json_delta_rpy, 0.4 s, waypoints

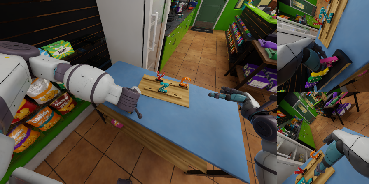R 647 -346 227, 65 66 -37, 64 -74 -20, 119, tips 21 -14 152, 30 130 154, 6 130 155. L 560 176 119, 18 54 -82, -94 34 1, 17, tips 20 -37 153, 35 -74 155, 8 -73 155. Base. Head 14 49. Camera 205 18 626, 63 15 -76, 24 -97 0

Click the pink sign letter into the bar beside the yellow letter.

{"right": {"position": {"x": 0.4, "y": -0.1, "z": -0.4}, "thumb": {"thumb_x": -0.1, "thumb_y": 0.0, "thumb_z": 0.0}, "index": {"index_x": 0.0, "index_y": -0.1, "index_z": 0.0}}, "left": {"position": {"x": -0.9, "y": 0.0, "z": 30.2}, "rotation": {"roll": 0.0, "pitch": 0.1, "yaw": 0.0}, "grip": 0.32, "thumb": {"thumb_x": 0.8, "thumb_y": 9.7, "thumb_z": -0.4}, "index": {"index_x": -0.9, "index_y": -13.3, "index_z": -0.5}, "middle": {"middle_x": 0.9, "middle_y": -15.2, "middle_z": -1.4}}, "head": {"pan": 0.0, "tilt": -0.1}}
